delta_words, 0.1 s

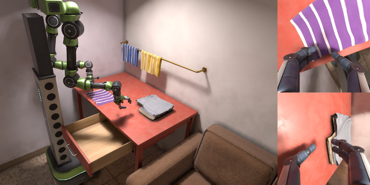R -66 865 1387, 53 70 48, 58 -71 39, 40, tips 0 -29 146, 12 28 146, -12 28 147. L -422 874 1685, 8 98 18, 10 17 -98, 40, tips 0 29 146, 12 -28 147, -12 -28 146. Base. Camera 1747, 2 47 88, 100 -4 0

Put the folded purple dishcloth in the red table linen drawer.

R right 20 up 9 away 59 tipaway 4 cw 8 tipleft 2 close 1t500500500i500500500m500500500 L right 2 down 5 near 11 tipnear 3 ccw 7 tipleft 1 open 1t500500500i500500500m500500500 B500500500
